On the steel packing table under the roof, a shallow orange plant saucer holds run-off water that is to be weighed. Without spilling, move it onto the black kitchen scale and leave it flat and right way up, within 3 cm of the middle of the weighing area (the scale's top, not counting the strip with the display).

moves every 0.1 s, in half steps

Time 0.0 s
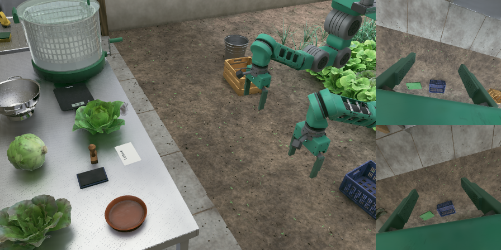C539 R577708548500600500459500591104e649681597 L604708455500600500459500591104e686675491

hold
B500498502
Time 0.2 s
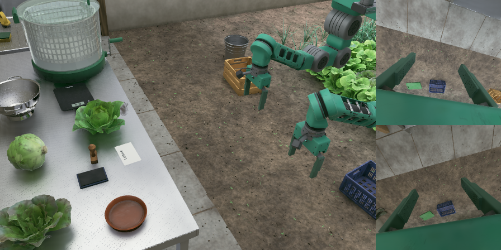C539 R577708548500600500459500591104e649681597 L604708455500600500459500591104e686675491

B501494509
B503489518
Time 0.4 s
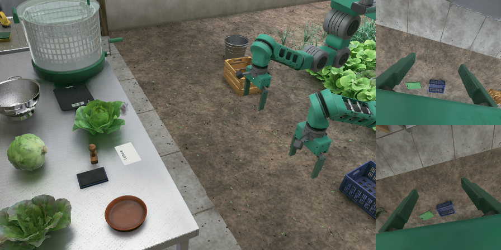C539 R576709547500600500457500590104e648681598 L605708454500600500457500590104e686675492

B505483527
B506477536
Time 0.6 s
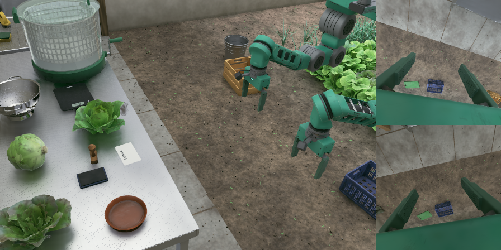C539 R574709545500600500453500588104e644681598 L607708453500600500453500588104e687675494

B507471544
B508467551
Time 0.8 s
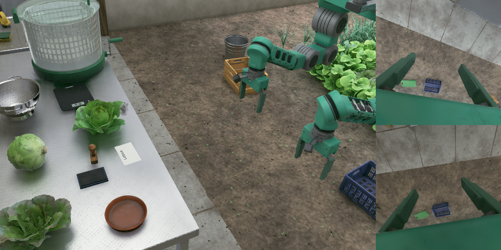C539 R572709541500600500447500585104e638681600 L611708452500600500447500585104e687675498

B510463558
B511459564
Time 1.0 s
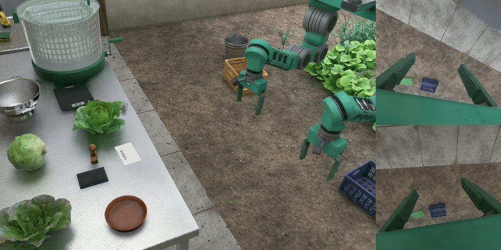C539 R569709536500600500440500580104e631681600 L617708451500600500440500580104e688675504

B512456570
B514453575
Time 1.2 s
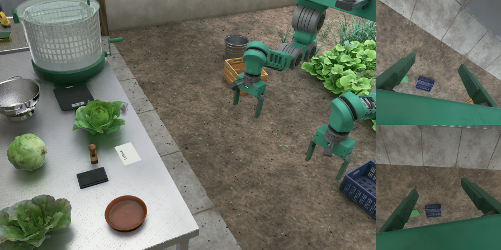C539 R566709530500600500431500573104e621681600 L623708451500600500431500573104e688675510

B515450578
B515448581
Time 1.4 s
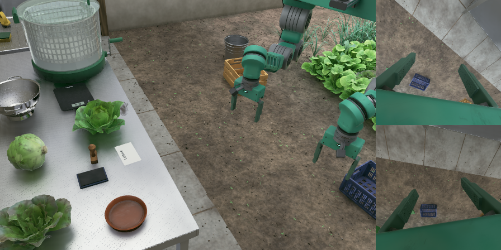C539 R564708523500600500423500564104e610681599 L629708451500600500423500564104e687675518

B515449581
B515448583
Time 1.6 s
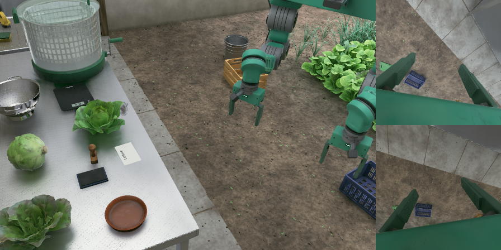C539 R562709515500600500416500554104e599681597 L637708452500600500416500554104e685675525

B515449581
B515450579
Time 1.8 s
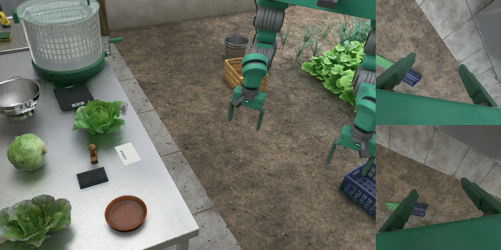C539 R562709507500600500410500543104e588681593 L643708454500600500410500543104e683675533

B514451577
B513453574
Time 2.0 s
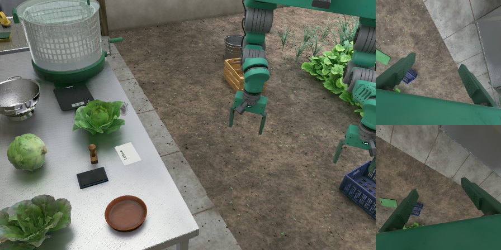C539 R562708500500600500405500532104e578681587 L649708456500600500405500532104e679675539

B513456569
B512460564
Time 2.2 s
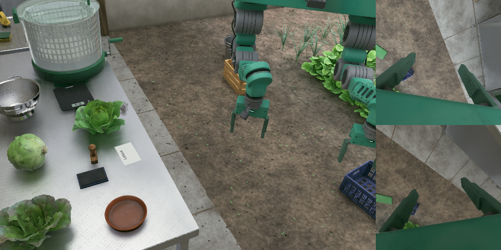C539 R563709493500600500402500522104e570681582 L654708459500600500403500522104e676675545

B510463558
B508468550
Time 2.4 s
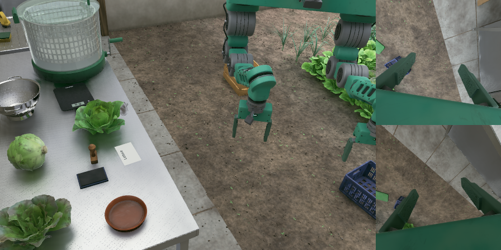C539 R564708489500600500401500516104e563681576 L657708460500600500401500516104e672675549

B507473543
B505478534
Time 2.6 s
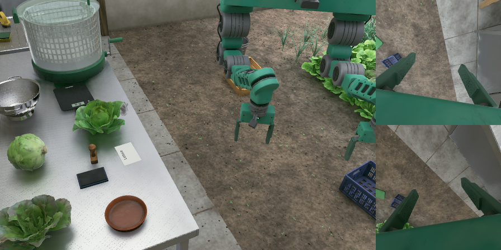C539 R566708484500600500400500508104e559681572 L661708463500600500400500508104e669675552

B504483526
B503489517
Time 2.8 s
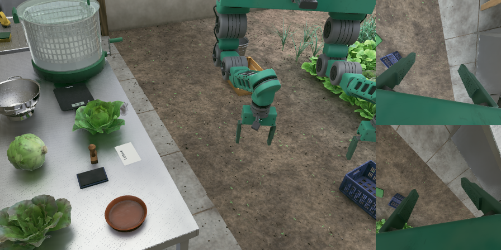C539 R567708482500600500400500504104e556681569 L662708465500600500400500504104e667675554

B501495508
hold
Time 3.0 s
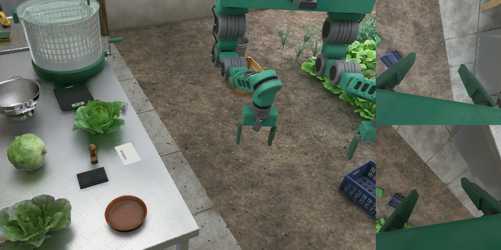C539 R567708481500600500400500503104e555681568 L663708465500600500400500504104e666675554

hold
hold
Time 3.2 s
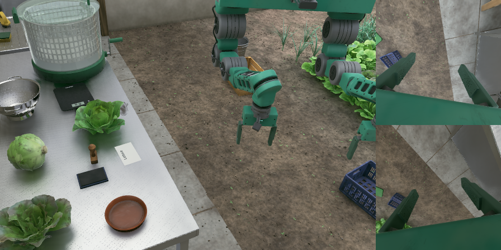C539 R567709482500600500400500503104e555681568 L663708465500600500400500504104e666675554

hold
R487504495500500500460
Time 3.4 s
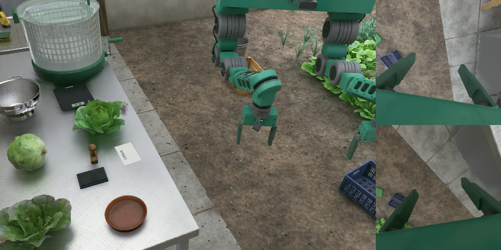C539 R567709482500600500400500503104e555681568 L663708465500600500400500504104e666675554

R473510491500500500460
R446520481500496502460
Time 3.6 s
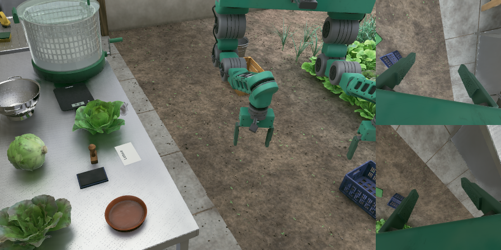C539 R563710480500600500400500503104e554682568 L663708465500600500400500504104e666675554

R425528473499492506500
R404534465497488510500
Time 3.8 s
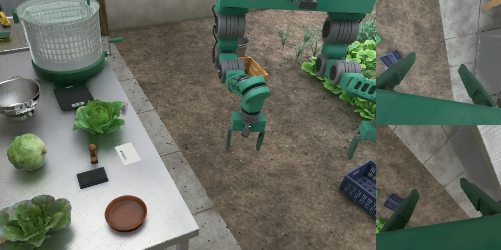C539 R555713477497600500400497500096e552683566 L663708465500600500400500504104e666675554

R398534461495484513460
R396536462495482513460
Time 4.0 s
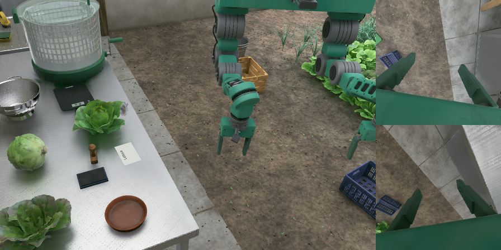C539 R544717473493600498400493494078e550686564 L663708465500600500400500504104e666675555

R394536460495480515460e476514482
R392538460495480515460e474508482
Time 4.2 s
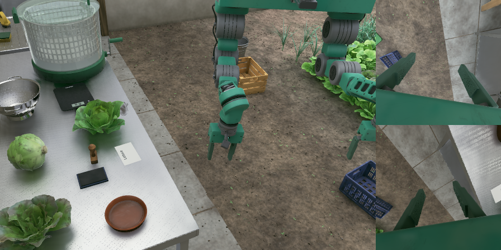C539 R533721469489599496402488487060e548687562 L663708465500600500400500504104e666675555

R394536460495480515460
R392538460495480515461
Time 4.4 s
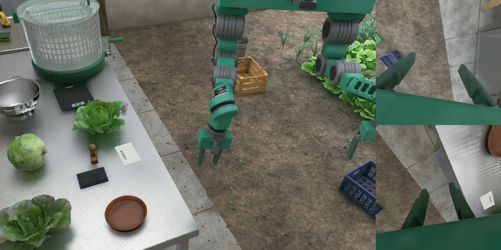C539 R522725465484599494403484480042e545688560 L663708465500600500400500504104e666675554

R394536460495480515500
R396536460495480515500
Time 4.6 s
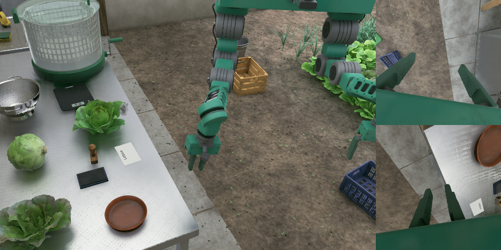C539 R511728461480598492406479473024e542689557 L663708465500600500400500504104e666675554

R396536460495480515500
R396536460495480513500
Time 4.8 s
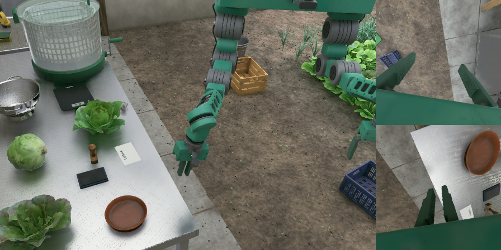C539 R502731458477597490408475468017e538690555 L663708465500600500400500504104e666675554

R396538460495480513500
R398544460495480515500
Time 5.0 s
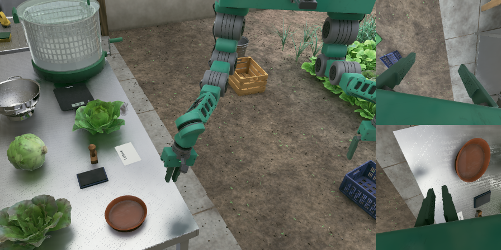C539 R488736453473595486413470461017e535690552 L663708465500600500400500504104e666675554

R406550461495482515500
R420560465495486511500
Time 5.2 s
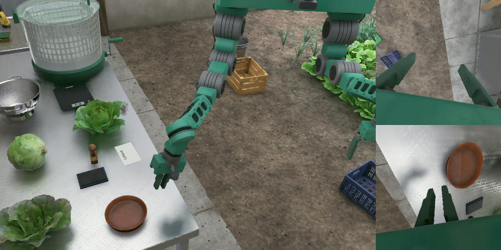C539 R479742450470594484417466456017e531690549 L663708465500600500400500504104e666675554

R437564470497490508500e476494480
R460556480e482492484
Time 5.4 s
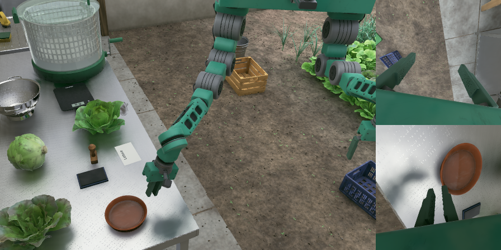C539 R473749447468593482419464454017e528689547 L663708465500600500400500504104e666675554

R479538488498496502500
R491520495
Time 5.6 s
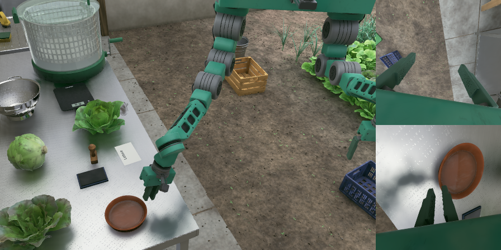C539 R471752446468593482420463453017e527688545 L663708465500600500400500504104e666675554

hold
hold
hold
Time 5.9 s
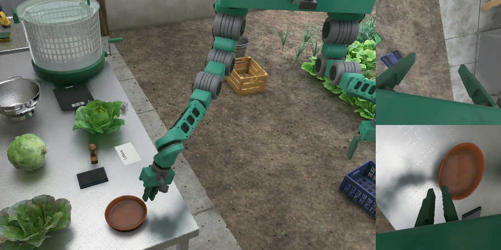C539 R471752446468593481420463453017e527689545 L663708465500600500400500504104e666675554

hold
hold
R496508496
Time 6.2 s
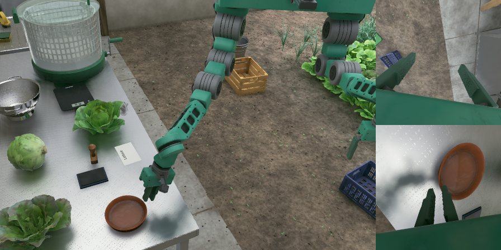C539 R471752446468593481420463453017e527689545 L663708465500600500400500504104e666675554

R491516495
R485530491
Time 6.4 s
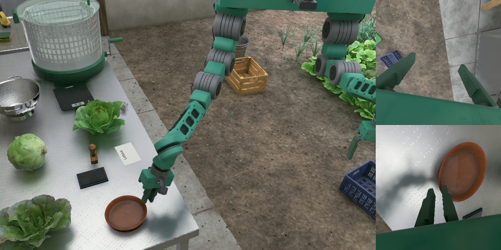C539 R470754445468593481420463453017e526688545 L663708465500600500400500504104e666675554

R481538488
R483540492
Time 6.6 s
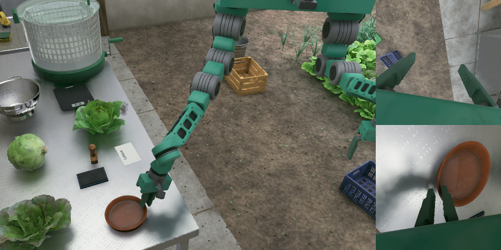C539 R468759444468593482420463453017e525687543 L663708465500600500400500504104e666675554

R487528493
R492520497
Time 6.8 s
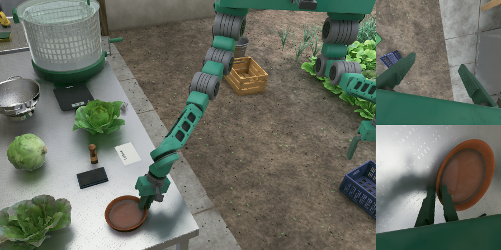C539 R467762444468593482420463453017e524686541 L663708465500600500400500504104e666675554

R494514497
hold
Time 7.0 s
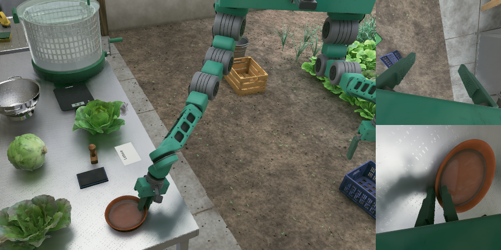C539 R466762443468593481420463453017e523686541 L663708465500600500400500504104e666675554

R500508500
R500508502
R500508502500500500484
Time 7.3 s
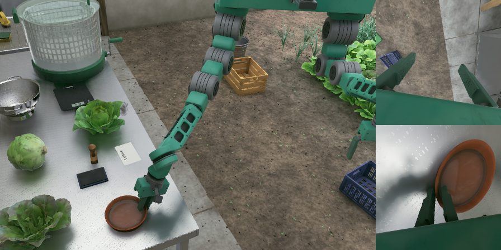C539 R466762443468593481420463453017e523686540 L663708465500600500400500504104e666675554

hold
hold
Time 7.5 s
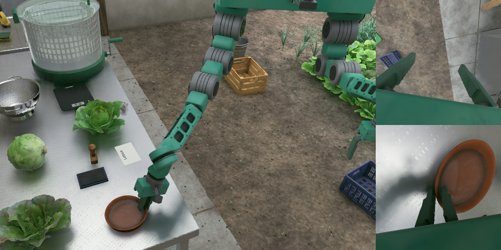C539 R466762443468593481420463453014e523686540 L663708465500600500400500504104e666675554

hold
hold
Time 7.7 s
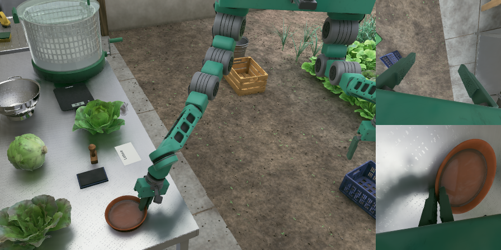C539 R466763443468593481420463453008e523686540 L663708465500600500400500504104e666675554

hold
hold
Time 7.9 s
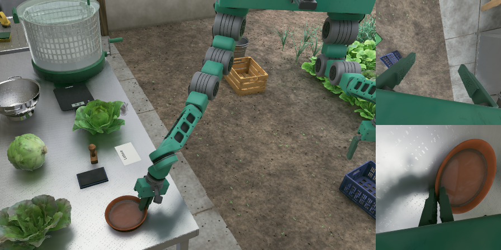C539 R466763443468593481420463453008e523686540 L663708465500600500400500504104e666675554

hold
R500502502
R500498500500500502500
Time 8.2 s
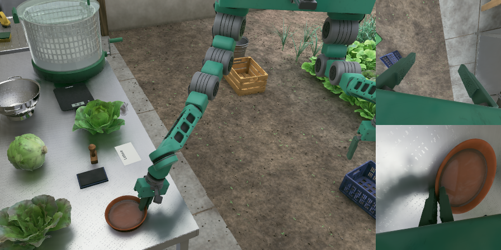C539 R466763443468593481420463453008e523686540 L663708465500600500400500504104e666675554

R500494500
R500486500498500502500
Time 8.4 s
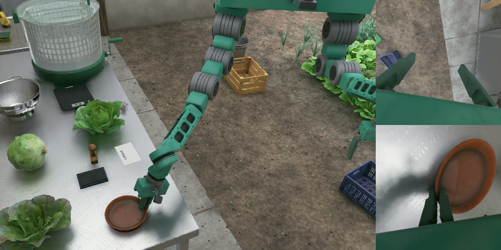C539 R466763443468593481420463453008e523686540 L663708465500600500400500504104e666675554

R500482500
R498476496
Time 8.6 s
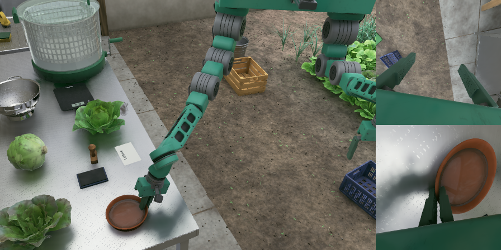C539 R467762444468593482420463453008e524687541 L663708465500600500400500504104e666675554

R493476493
hold
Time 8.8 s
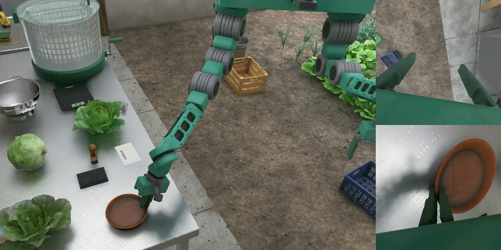C539 R467761444469593482419464453008e523686541 L663708465500600500400500504104e666675554

R498486496497500506500
R500488496
